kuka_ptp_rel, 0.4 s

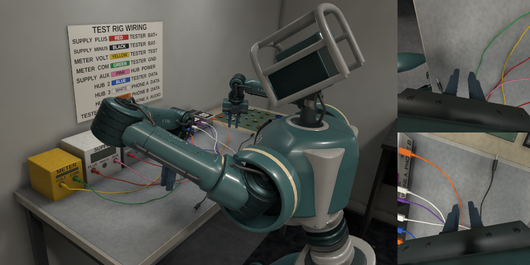R joints 94 68 -86 88 -98 94 -102, 490 -456 80, 10 -14 -99, -86 -52 -2, 21. L joints 120 30 -114 118 -75 80 -27, 377 123 79, 5 16 -99, 95 -31 0, 21. Torso joints 267. Base. Camera -198 774 611, 54 -75 -38, -80 -60 4

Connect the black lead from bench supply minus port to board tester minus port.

R: PTP_REL {A1 -1.08, A2 7.53, A3 0.92, A4 -6.53, A5 -1.18, A6 0.14, A7 1.11}
L: PTP_REL {A1 1.30, A2 -9.38, A3 2.62, A4 4.76, A5 6.45, A6 -3.39, A7 30.31}
